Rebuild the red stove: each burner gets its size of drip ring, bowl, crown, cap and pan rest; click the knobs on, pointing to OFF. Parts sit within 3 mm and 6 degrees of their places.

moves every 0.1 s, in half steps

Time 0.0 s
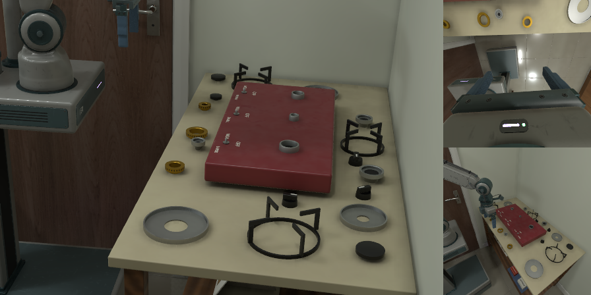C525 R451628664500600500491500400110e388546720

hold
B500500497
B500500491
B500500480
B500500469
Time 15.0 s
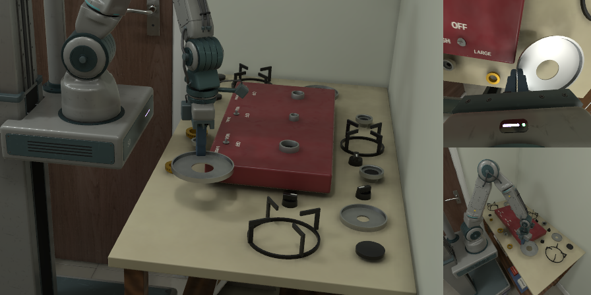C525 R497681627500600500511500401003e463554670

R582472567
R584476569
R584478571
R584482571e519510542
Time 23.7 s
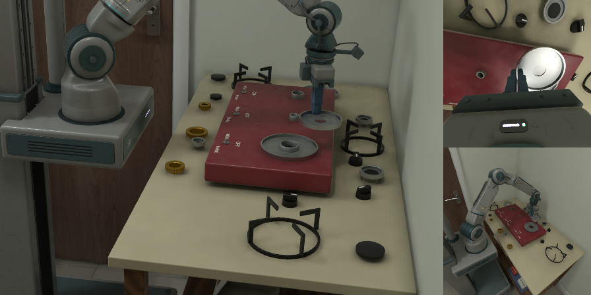C525 R562671670500600500511500401003e488572694

R466500610
R466502612e462484555
R466506610
R470512606
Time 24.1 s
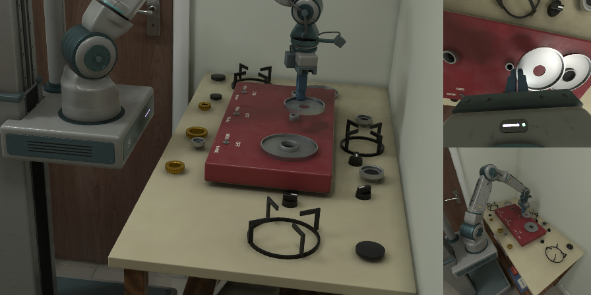C525 R555672692500600500511500401003e480568704

R470518596
R478524573
R487528542
R496526517
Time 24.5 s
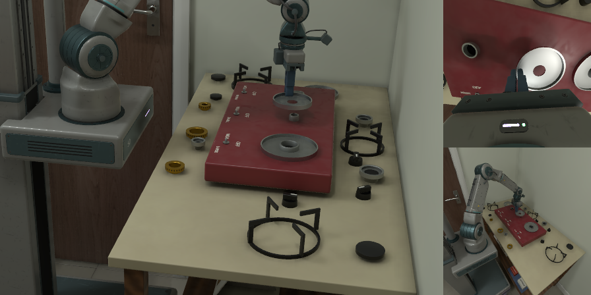C525 R550677708500600500511500401003e477569711

R498514504
hold
R500500500
hold
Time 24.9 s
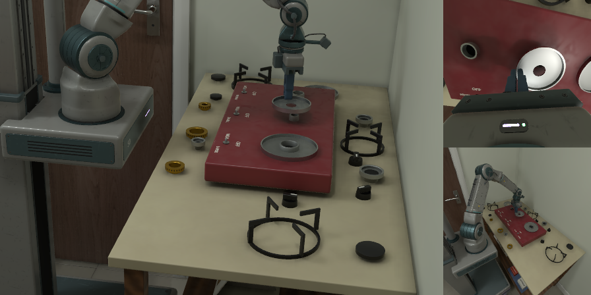C525 R550679708500600500511500401003e478569711

hold
hold
R504508496
R507518493
R511524491
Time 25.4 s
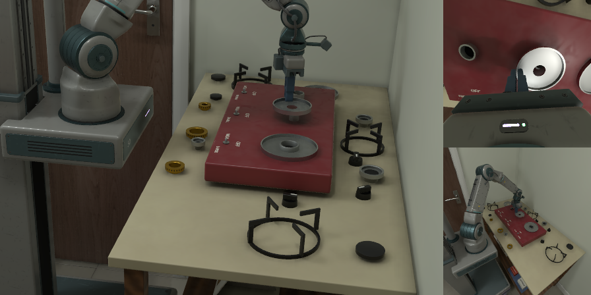C525 R550680708500600500511500401003e479570711

R511524493
R508522495
R502522498
R500520500
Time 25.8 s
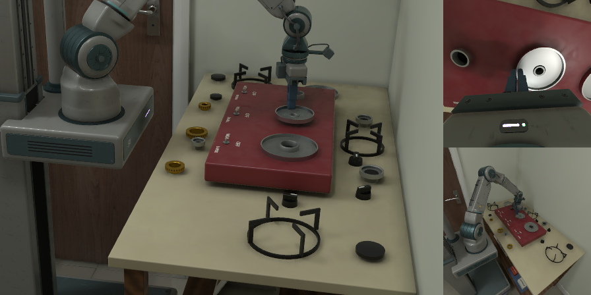C525 R552685707500600500511500401003e482573711

R500516500
R500510500
hold
hold
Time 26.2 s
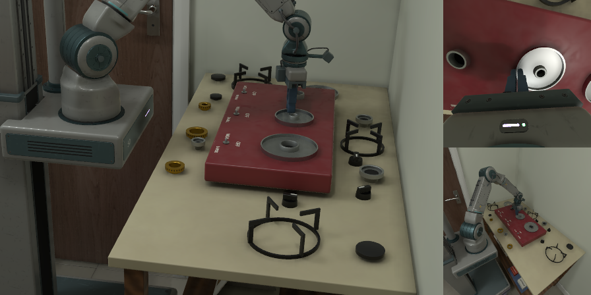C525 R552687707500600500511500401003e483574711

R500504498500500500514
hold
R500504498
hold
R500496500
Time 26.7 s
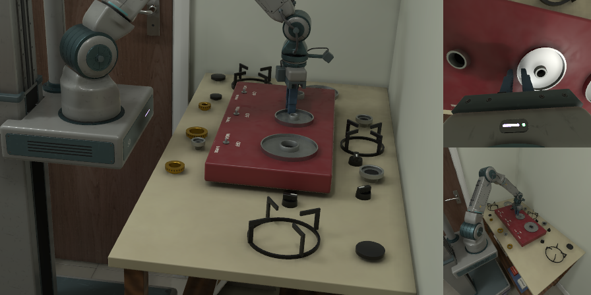C525 R552687707500600500511500401017e483574711

R500482502500502500500e489496507
R506470517500506500500
R517464542500510500503
R528466569500516500500
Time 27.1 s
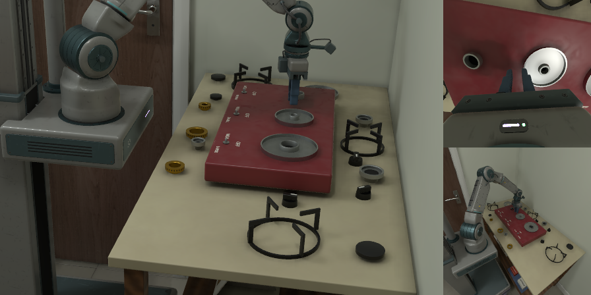C525 R554681712500600500506500400020e481574714

R534472587500520500500
R537478597500522498500
R539482600500520498500
R540488602500520500500
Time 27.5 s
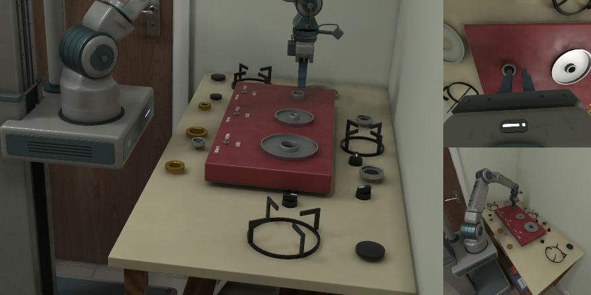C525 R561677732500600500491500400020e482580722

R540496602500522500500
R542504602502522500500
R541510600502522500500e527574541
R539520596502522500500
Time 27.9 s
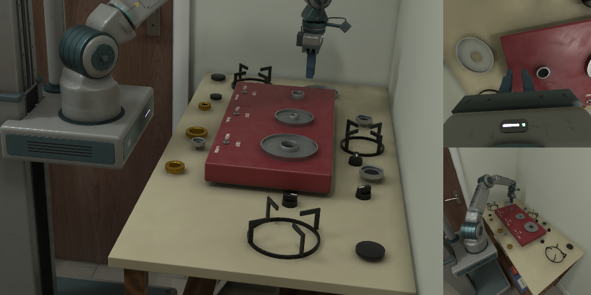C525 R569678753500600500476500403020e487593731

R537534597500520498500
R533548581500520498500
R525560558502518500500
R514560533502514500500
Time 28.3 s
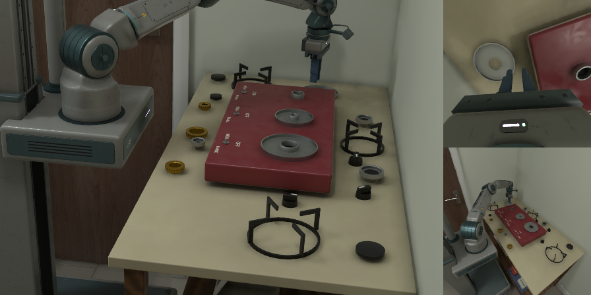C525 R575688769499600500463499407020e495612735

R508550513502508498500
R503532506502504498500
R500514500
R500504498
